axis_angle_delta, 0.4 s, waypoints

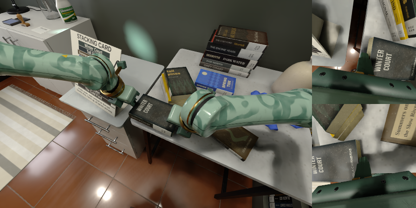R 456 -41 793, 38 10 -92, -21 -96 -19, 0. L 520 142 795, 27 -29 -92, -35 -92 18, 0. Base. Head 9 52. Camera 225 12 1189, 61 9 -78, 15 -99 0

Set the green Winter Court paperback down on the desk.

right position: -0.1 0.3 -1.9; rotation: 0.75 -0.56 0.35 0.7; gripper: 0.0
left position: -0.3 -0.4 -1.9; rotation: -0.91 0.23 -0.34 0.8
base: 0.0 0.0 0.0
